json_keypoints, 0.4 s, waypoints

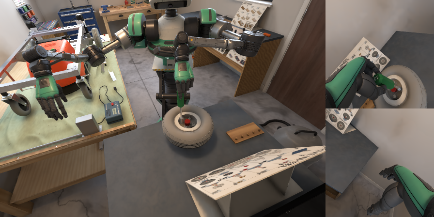R 584 -436 281, 0 0 -100, 89 46 0, 95, tips 15 -8 124, 21 102 126, 4 102 125, -12 103 122, -27 100 104. L 483 53 270, 8 3 -100, -99 -9 -8, 14, tips 14 -26 124, 15 -65 125, 7 -45 62, -10 -43 56, -22 -42 51. Base. Camera 1016 50 690, -72 -11 -69, -8 99 -7
{"right": {"points": [583.4, -435.8, 401.3, 532.4, -462.1, 281.2, 634.7, -408.9, 281.5], "thumb": [15.1, -8.4, 123.9], "index": [20.8, 101.8, 125.5], "middle": [4.1, 101.8, 125.2], "ring": [-12.3, 102.7, 121.6], "little": [-27.4, 100.5, 104.4]}, "left": {"points": [473.3, 48.9, 389.4, 466.3, 51.1, 268.4, 500.2, 54.1, 271.3], "thumb": [14.3, -26.2, 123.8], "index": [14.9, -65.4, 125.1], "middle": [6.9, -45.4, 62.5], "ring": [-10.2, -42.8, 55.6], "little": [-21.8, -41.7, 51.0]}, "base": [0.0, 0.0, 0.000]}

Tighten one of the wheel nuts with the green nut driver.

{"right": {"points": [583.5, -436.2, 401.1, 532.5, -462.5, 280.9, 634.9, -409.2, 281.2], "thumb": [14.8, -9.4, 124.2], "index": [20.9, 102.4, 124.9], "middle": [4.1, 101.6, 125.2], "little": [-27.8, 101.9, 103.6]}, "left": {"points": [473.8, 48.2, 386.7, 473.8, 51.0, 266.3, 493.6, 52.7, 268.0], "thumb": [15.3, -29.2, 122.8], "index": [15.9, -61.4, 124.1], "middle": [6.9, -45.4, 62.4], "ring": [-10.4, -43.1, 55.1], "little": [-21.0, -40.9, 51.7]}}
